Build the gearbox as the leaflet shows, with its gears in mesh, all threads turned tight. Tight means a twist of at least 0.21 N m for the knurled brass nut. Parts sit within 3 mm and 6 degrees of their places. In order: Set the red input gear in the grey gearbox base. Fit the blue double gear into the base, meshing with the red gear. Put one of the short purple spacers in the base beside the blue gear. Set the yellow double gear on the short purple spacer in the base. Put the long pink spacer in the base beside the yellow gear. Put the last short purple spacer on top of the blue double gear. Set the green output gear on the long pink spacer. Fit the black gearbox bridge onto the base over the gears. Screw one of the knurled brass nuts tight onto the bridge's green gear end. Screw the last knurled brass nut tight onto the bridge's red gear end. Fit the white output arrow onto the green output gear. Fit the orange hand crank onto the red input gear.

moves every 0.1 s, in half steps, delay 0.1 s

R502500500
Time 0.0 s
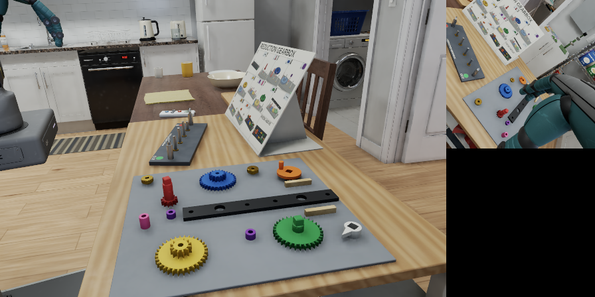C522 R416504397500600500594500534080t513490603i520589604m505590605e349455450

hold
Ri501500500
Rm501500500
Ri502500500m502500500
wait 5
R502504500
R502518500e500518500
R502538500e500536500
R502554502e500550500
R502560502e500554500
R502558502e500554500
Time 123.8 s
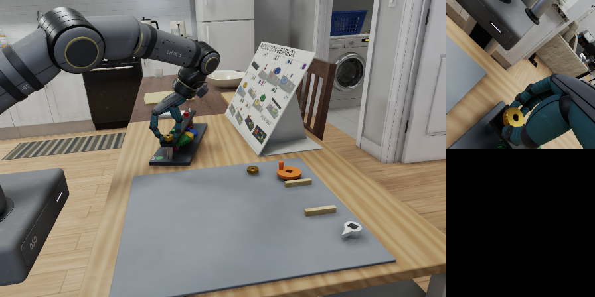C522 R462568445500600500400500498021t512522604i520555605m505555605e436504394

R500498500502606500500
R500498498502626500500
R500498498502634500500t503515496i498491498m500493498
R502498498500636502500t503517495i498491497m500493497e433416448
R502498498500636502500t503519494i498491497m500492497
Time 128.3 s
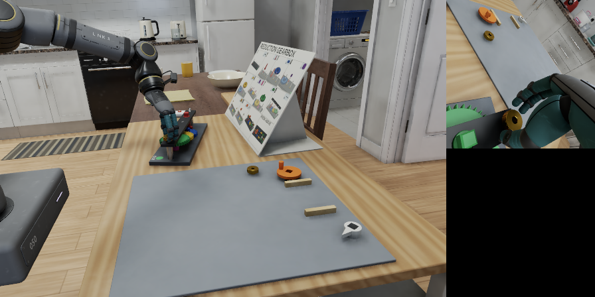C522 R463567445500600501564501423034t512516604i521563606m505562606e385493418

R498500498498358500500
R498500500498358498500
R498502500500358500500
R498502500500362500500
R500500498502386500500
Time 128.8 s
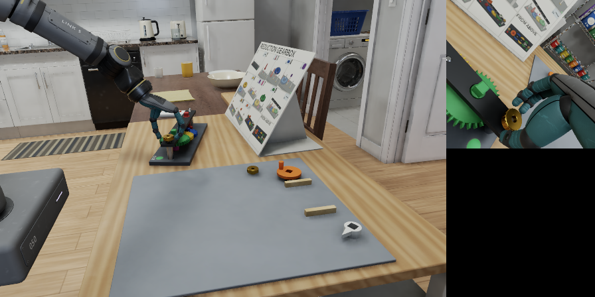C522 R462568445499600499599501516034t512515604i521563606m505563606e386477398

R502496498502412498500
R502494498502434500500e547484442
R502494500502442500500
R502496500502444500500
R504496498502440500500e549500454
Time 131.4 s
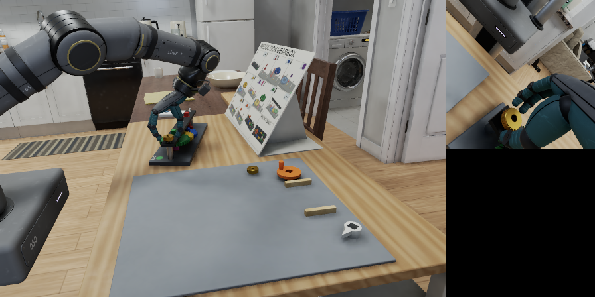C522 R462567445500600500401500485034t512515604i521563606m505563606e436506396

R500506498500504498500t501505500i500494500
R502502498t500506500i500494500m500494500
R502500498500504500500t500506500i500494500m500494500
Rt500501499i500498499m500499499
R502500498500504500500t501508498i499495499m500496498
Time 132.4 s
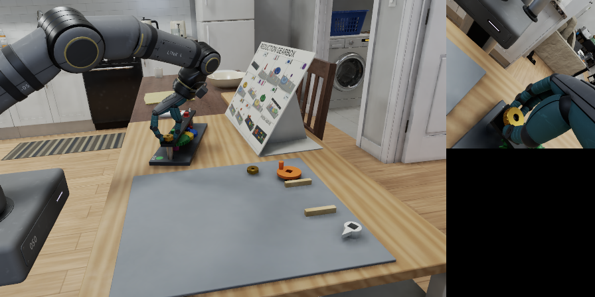C522 R462568445500600499400500503020t512522604i520556606m505555605e436502391

R500498498502626500500t503519494
R502498498502634500500
R502498500502636502500
R502498498502638502500
R500498498500638500500
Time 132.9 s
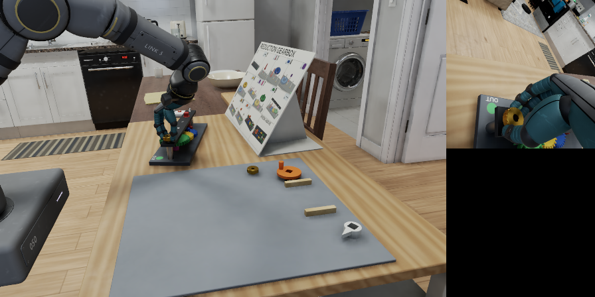C522 R462568445500600500442500581020t513522604i520555606m504554605e426485378

R500498498500636500500
R500498498500636500500
R502500498500632500500
R502498498500608498500
R500498498502582498500
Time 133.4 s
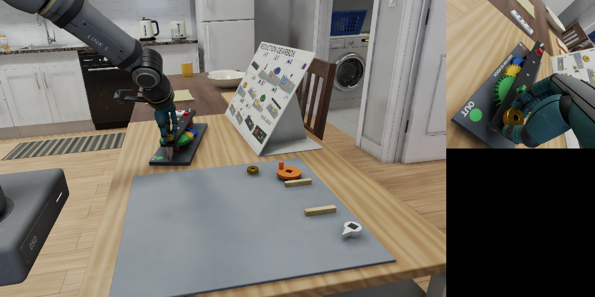C522 R462568445499600499537501593020t513523604i520555606m504555605e408474378

R500498498502564498500
R500498498500556498500
R500500500500554500500
R500500500500554500500
R500500500500554500500e448506553
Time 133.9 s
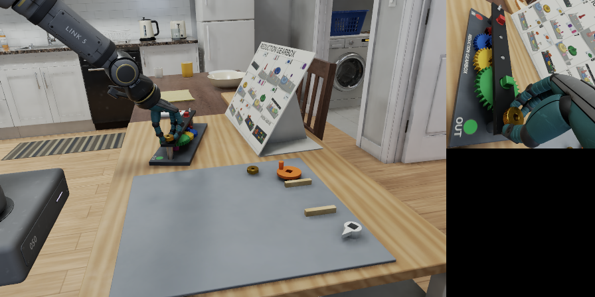C522 R462568445499600500576500565020t513523604i520556606m504555605e397473386

R500498500498556498500e448510553
R502498500498556498500
R502498500496566498500
R502498500496590498500t501518494i498488496e441538580
R502496500496614497500
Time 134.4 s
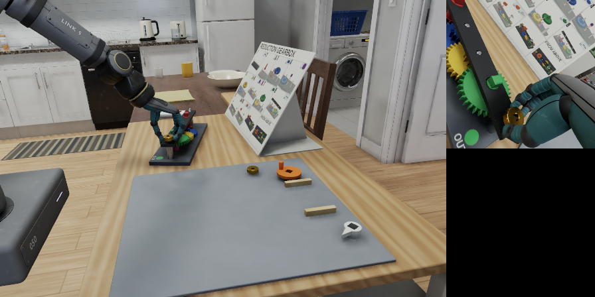C522 R462569445498600501598502519020t513523604i520556606m504555605e387476398

R502496500496630497500
R502496500498636496500
R502496500498636498500
R500498498500636498500
R500498498498636500500
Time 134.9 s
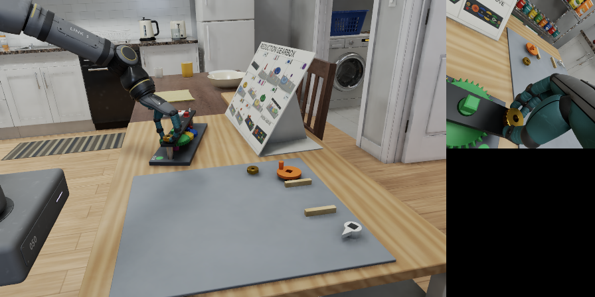C522 R463568445500600501577500436020t512522604i520555605m504554605e383492418

R500498500498636500500
R500498500500634502500
R500498500500618502500
R500496498500576502500
R500496498498536502500
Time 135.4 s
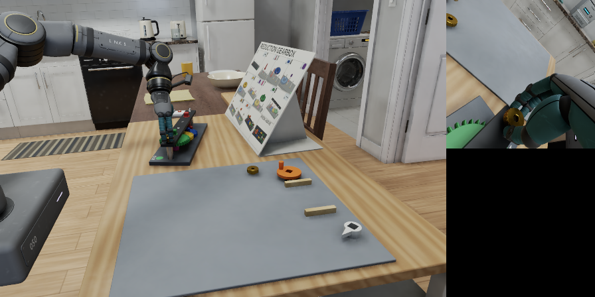C522 R463568445501600500493501400020t511522604i520555605m504555605e400507425

Rt504519494i498490497m501491497
hold
hold
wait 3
R502494500
hold
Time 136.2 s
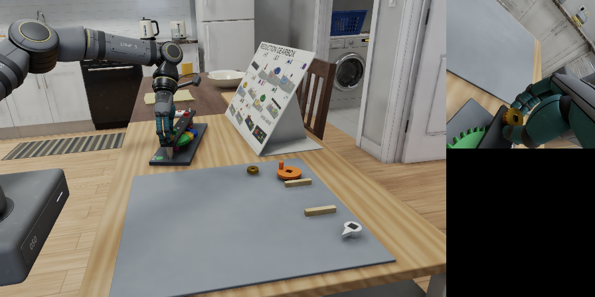C522 R462568445500600500484500401020t512522604i520555606m506555606e402508425

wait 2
Rt502512497i499493498m500495498
R502494498500494500500t500502500i500499500m500499500
R502492498500484500500t500499500i500501500m500501500
R502490498500468500500t500499500i500501500m500501500
R502492498502442500500t500498500i500502500m500502500
R502496498500416500500t500498500i500503500m500502500
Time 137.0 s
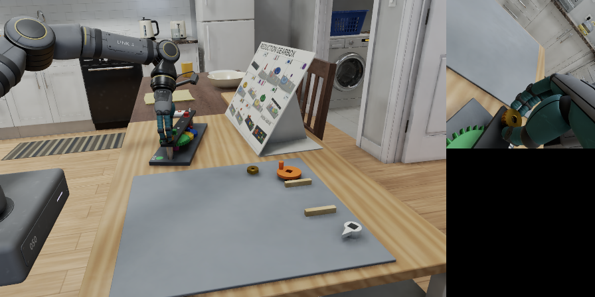C522 R463567445500600500501500400025t512520605i520557606m506558606e398506425

R500498498500390500500t500494500i500506500m500506499
R500498500500374498500t501496500
R498498498500364498500t501498500
R498500498500358498500m500501500
R498502498498358500500
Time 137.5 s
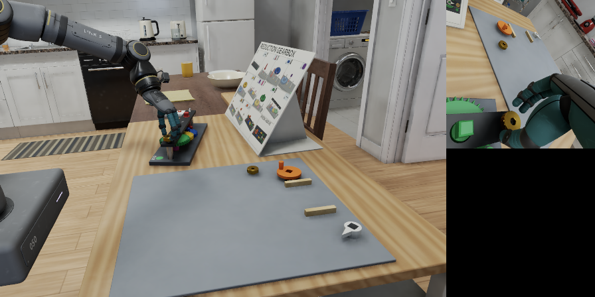C522 R463567445500600501578500438035t513516605i520563606m506563605e383489415

R498502500498358500500
R498502500500358500500i500499500
R498502498500362502500
R498500498502386500500
R500496498502412498500
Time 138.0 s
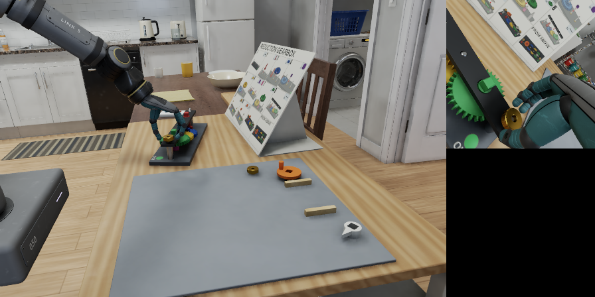C522 R462568445499600499594501533034t513516605i520562606m506563605e389475394

R502494500502432498500e547484442
R502496498502442500500
R504496498502444500500
R504496498502440500500e551500454
R502496500500436500500
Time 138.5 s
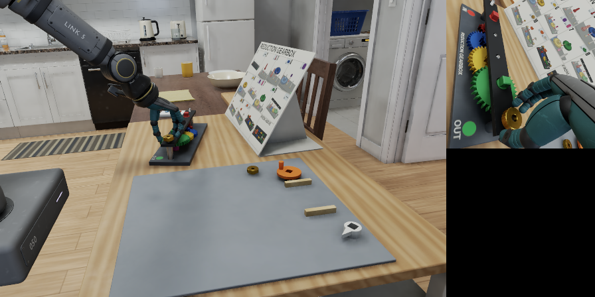C522 R463568445501600499569500572034t513516605i520562606m506563605e400473383

R500496502502432502500
R502496502502428502500
R502496502502410502500
R502498502502386502500
R502498500502368502500
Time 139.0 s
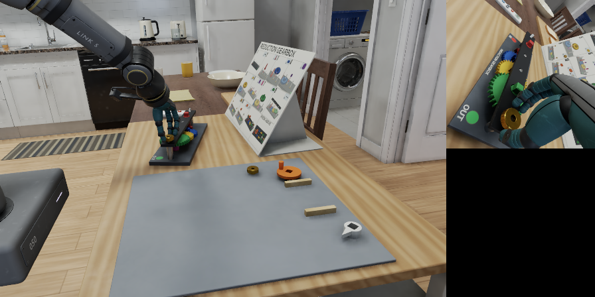C522 R462567445501600499517501599034t513516605i520562606m506563605e412476377

R502498498502360502500
R502500496500358502500
R502502496498358502500
R502502496498358502500
R502502496498360500500
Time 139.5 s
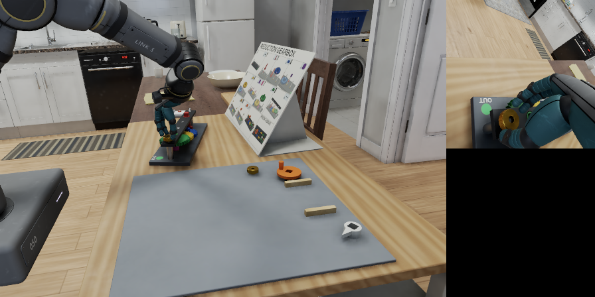C522 R462567446501600501424500565034t513516605i520562606m506563605e431490382

R502502496498360500500
R502502496498364500500
R500502498496400500500
hold
hold
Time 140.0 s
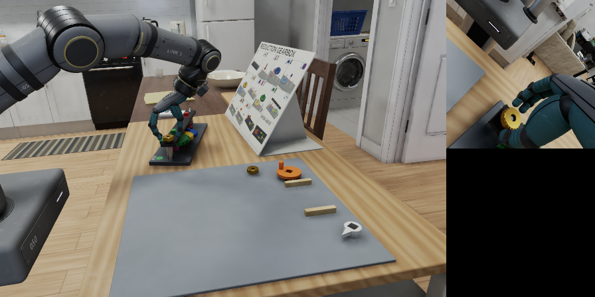C522 R463567445500600501401500487034t513516605i520562606m506563605e436505395

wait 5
R500500498
hold
hold
R500500498
hold
hold
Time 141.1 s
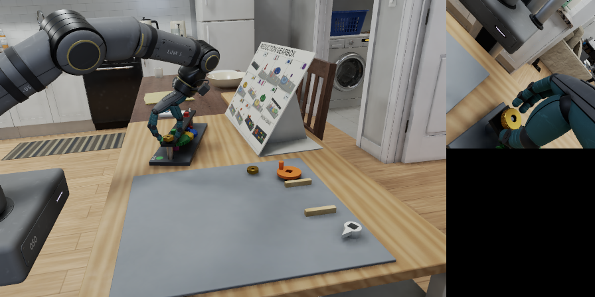C522 R462567445500600500401500485034t513516605i520562606m506563605e436506396

R500502498t500502500i500496500m500498500
R500506498t500505500i500494500m500495500
R500506498500502500500i500493500m500495500
R502504498500504500500t500505500i500493500m500495500
Rt500504500i500493500m500495500
R502500498502504500500t500499500i500499499m500495500
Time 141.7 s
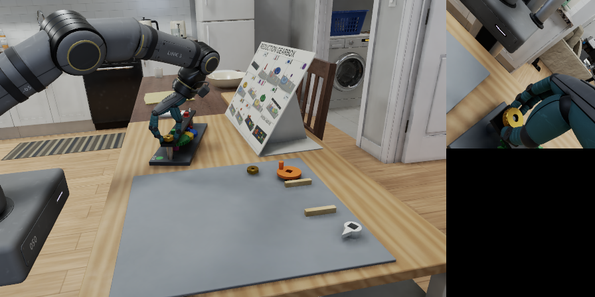C522 R462568445500600500401500487024t513520605i520556606m506558605e436506395

Rt500504499i499495498m500498499
R502500498500506500500t501511497i499492497m499496498
R502500498500522500500t502519495i498489497m499493497
R502498498500542500500t502519494i498488496m499491496
R500498500502576500500i498488497
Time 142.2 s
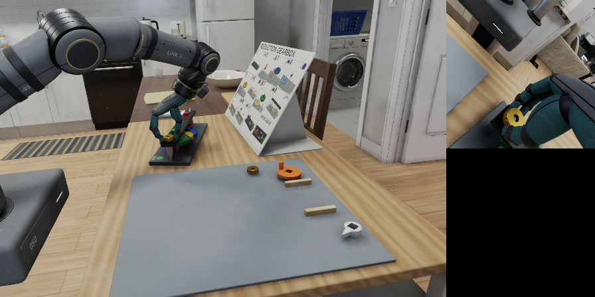C522 R462568445500600500400500498020t512522604i520555606m505556605e436504393

R500498500502606500500t502515496i498489497m500493497e479434442
R500498500502626500500t502517495i498488497m500492497
R502498498500634502500t502515496i498489497m500494498
R502498498500636502500t502518495m500493498
R502498498500636500500t502519494i498489496
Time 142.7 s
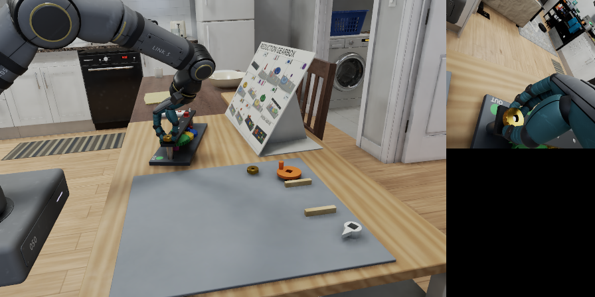C522 R462568445500600500427500568020t512522604i520554606m505555605e429489381

R502498498502636500500
R502498498502636500500t503519494m500493497
R502498498500636500500
R502500498500632500500
R502498496500610498500
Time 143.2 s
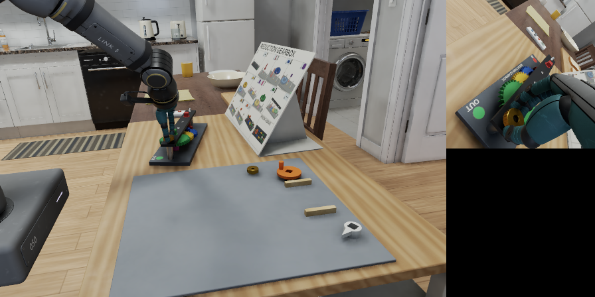C522 R462569445499600500518501598020t512522604i520554605m505555605e411476377

R502498498500582498500
R502498498500562498500
R502498498500554498500
R502498498500554500500t503514496i498489497m500493498
R500500498500554500500
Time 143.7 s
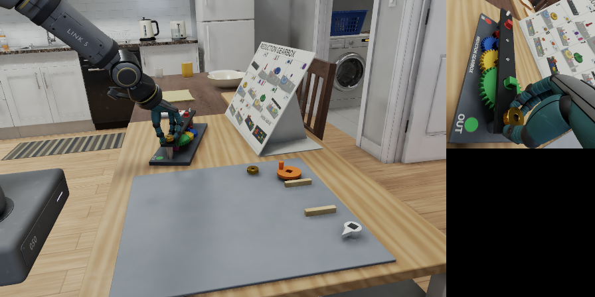C522 R462569445500600500569500572020t512523604i521555606m505556605e399473384

R502500498500556500500t503516495i498488496m500492497e448506553
R502498498500556498500t503517495i497487496m500491497
R502498498498558498500e450514554
R502498498498566498500t504517495
R502498498498588498500
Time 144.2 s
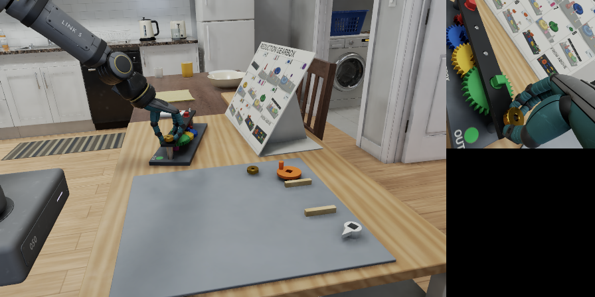C522 R462569445499600501593501538020t512523604i520555606m506556605e389475395

R502496498498612498500
R502496500496628498500
R502496500498636498500
R500498500498636498500
R500498500498636498500
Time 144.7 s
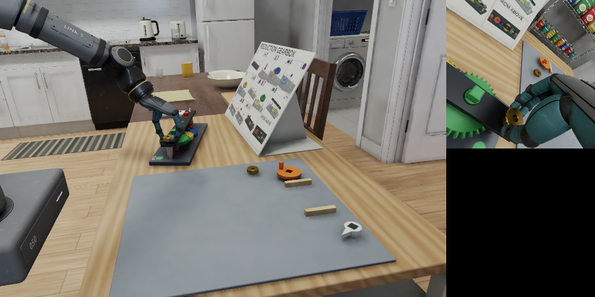C522 R463568445500600501589501455020t514522604i520554606m506555605e380489415

R500498500498636500500t502519494m499493497
R500498500500636502500
R500498500500636502500
R500498498500622502500
R500498498498582502500
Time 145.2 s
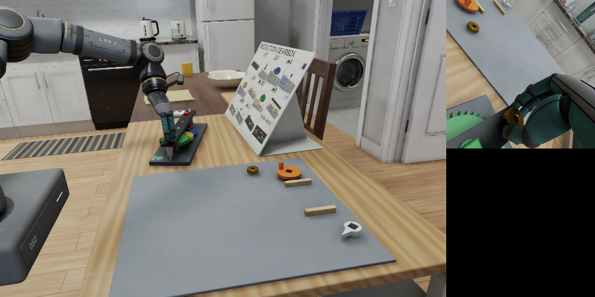C522 R463569445501600501510501401020t512522604i520554606m505555605e397506426

hold
Rt503518495
Rt502513496i499490497m501495498
Ri499491497
hold
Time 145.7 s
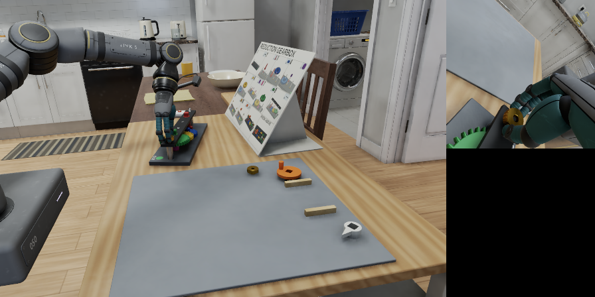C522 R462569445500600500484500401020t513522604i520555606m506556605e401509426

hold
Rt502513497
R502496500
hold
Rt502514497
Rt502516496i498489497m500493498
Rt502517495i498488497m500492497
Rt502518494i498487496
Rt502516495i498488497
Rt501507499i499495499m500496499
R502496498500498500500t500499500i500501500m500501500
R502494498500488500500t500499500
R502492498500474500500t500498500i500502500m500502500
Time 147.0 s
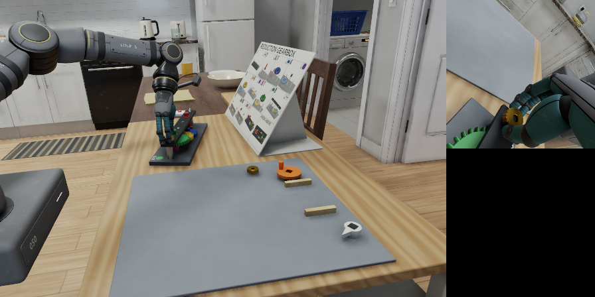C522 R462568445500600500485500401023t513521605i521556606m506557606e401509426

R500492498500448500500t500498500i499502500m500502500
R500496498500424500500t500496500i499504500m500504500
R500498498500398500500t500495499i499507499m500505499
R500498498500378500500t500497500i500505499
R500498498500364500500m500502500
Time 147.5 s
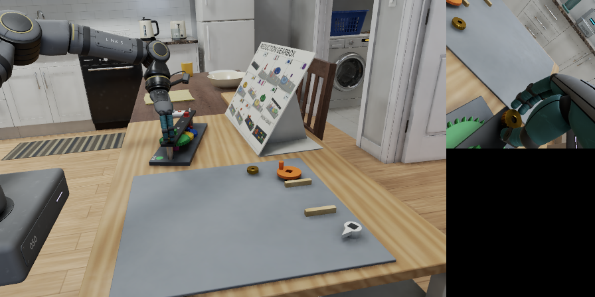C522 R463567445500600500533500406032t513517604i520561606m506562605e388499423

R500498498500360500500
R498500498500358498500
R498502500500358498500
R498502500500358500500
R498504498500358502500
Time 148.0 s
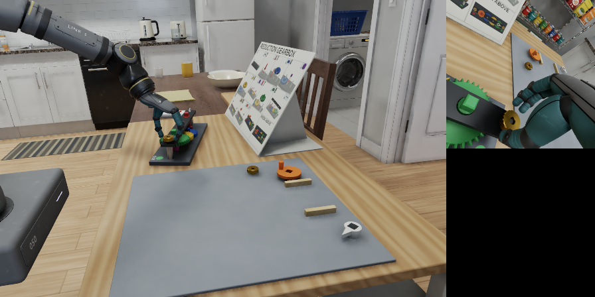C522 R463567445500600500598500479035t513516605i520563605m506563606e382481405

R498500498500378500500
R500496498502406498500
R502494500504430498500
R502496498502442500500e550488446
R504496498502446500500
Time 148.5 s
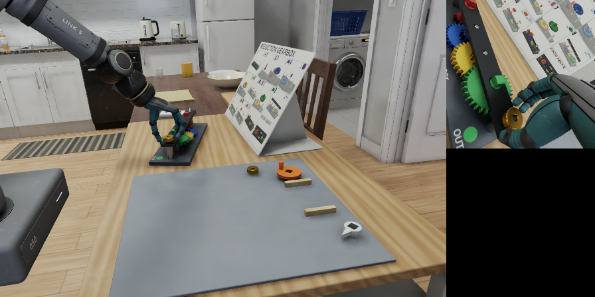C522 R462568445500600499585500553035t513516605i520563605m506563606e395473388

R502496498500444500500e547498454
R502496498502438500500
R502496500502434500500e548506462
R502496502502430502500
R502496504502420502500
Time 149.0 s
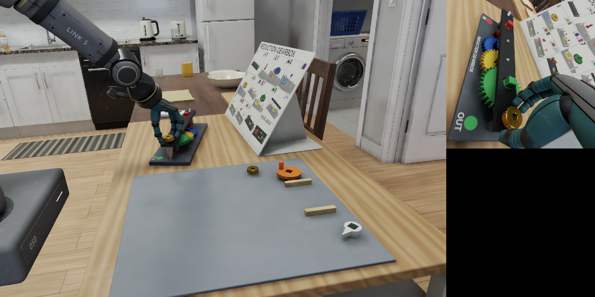C522 R462568445500600499550501586035t513516605i520563605m506563606e405474379

R502496502502396502500
R502498500502376500500
R502498498502364500500
R502500496500360500500
R502500496500358502500
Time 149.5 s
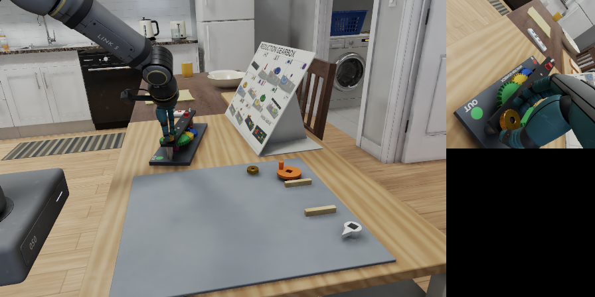C522 R462567446501600500476500597035t513516605i520563605m506563606e421482378

R502502496498358502500
R502502496498358500500
R502504496498358500500
R502502496498358498500
R502502496496380500500
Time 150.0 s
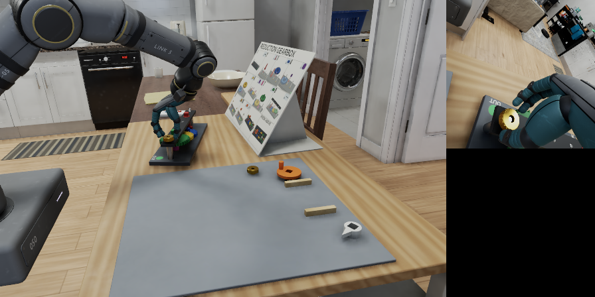C522 R463567445500600501404500528034t513516605i520563605m506563606e435500390

R500502498496424498500
R500502498
hold
hold
hold
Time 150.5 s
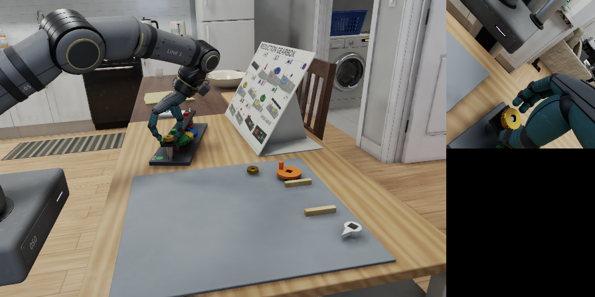C522 R463567445500600500401500485034t513516605i520563605m506563606e436505396

R500500498500500500500
Rt500503500i500498500m500497500
R500502498t500506500i500495500m500494500
R500506498500502500500t500506500
Rt500505500i500495500m500494500
R500504498500504500500t500505500i500495500m500494500
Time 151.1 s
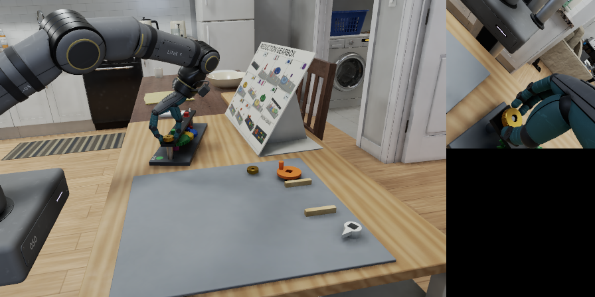C522 R463568445500600500401500486024t513521605i520558605m506558606e436506396

Rt500499500i500495500m500499500
R502500498500504500500t500503499i499499500m500498499
R502500498500504500500t501511497i499496499m499495498
R502500498500506500500t502519494i499493497m499491496
R502500498500520500500t502517495
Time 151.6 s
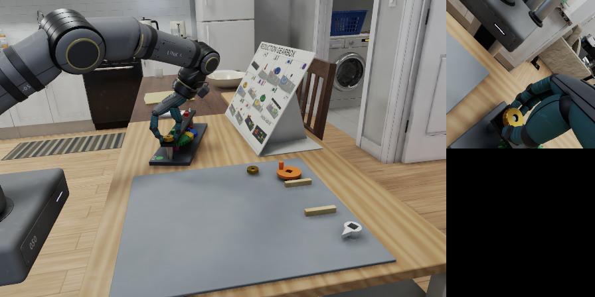C522 R463568445500600500401500488021t512522604i520556605m505556605e436505395

R500500498500540500500i499492498m500491497
R500498498502572500500
R500498500502602500500t502517495m500491497
R500498498502624500500t503518495i498492498
R500498498500634502500t503519494i498491497m499490496
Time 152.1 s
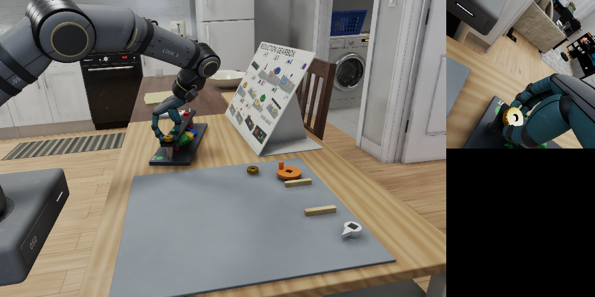C522 R462569445501600500409501541020t512522604i520556605m506555605e434496386

R500498498500636502500
R502498498500636502500e423420459
R502498498502636500500
R502498498502638500500
R500498498500636498500
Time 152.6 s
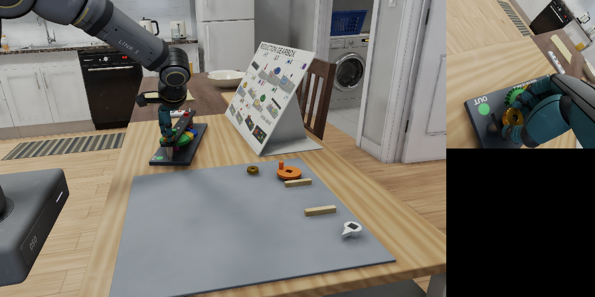C522 R462569445500600500486500599020t513522604i520555605m505554605e419480377

R500500498500634500500
R502498498500612498500
R502498498502584498500
R502498500502564498500t501518495
R500498500500554500500
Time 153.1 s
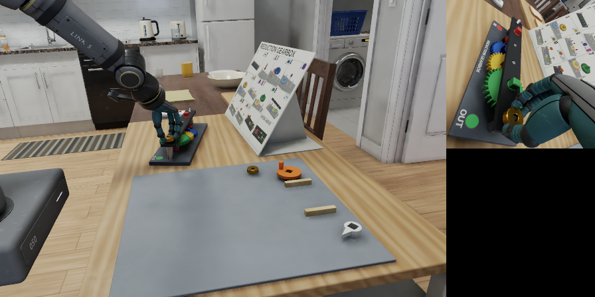C522 R462569445500600500560500580020t514523604i520556605m505555605e404473381

R500498500500554500500t499513497i499493499m501494498
R500500500500554500500t499514496i499493498m501493498
R500500500500556500500t500516495i499492498e448506551
R502498500500556500500t501518494i499491497m500491496
R502498500500558498500i499490497m499489496e450514552
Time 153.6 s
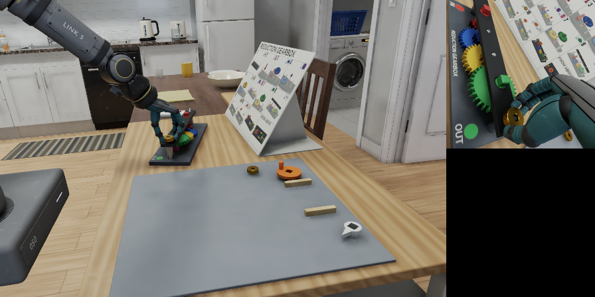C522 R462569445499600500586501551020t511523604i520556605m506556606e393474390

R502498500498564498500t503518494
R504498498498588498500
R504498498498612498500
R502496500500628498500
R502498500500634498500t502517495i498493498m500492497
